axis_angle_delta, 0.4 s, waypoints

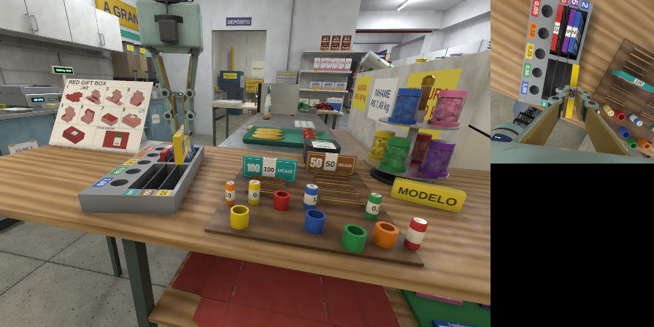R 681 -226 175, 1 -1 -100, 31 -95 2, 15. Camera 189 -479 275, 92 17 -34, 20 -98 4

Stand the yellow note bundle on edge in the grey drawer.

position: -1.3 1.6 -4.3; rotation: 0.10 0.06 -0.99 5.7; gripper: 0.0
